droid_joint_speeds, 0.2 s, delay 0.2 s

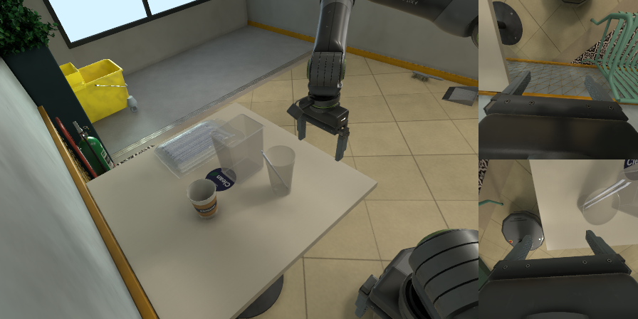R joints -21 100 125 86 -67 33, 321 -457 246, 0 0 -100, 0 -100 0, 110. L joints 65 -23 53 -3 -114 32, 592 -95 268, 0 0 -100, 0 100 0, 110. Torso joints 761. Camera 789 -114 743, -39 -62 -68, -77 63 -13

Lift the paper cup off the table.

[0.62, -0.56, -0.23, -0.37, -0.67, 0.20, 0.00, 0.00, 0.00, -0.01, 0.00, 0.00, 0.00, 0.00, 0.000]
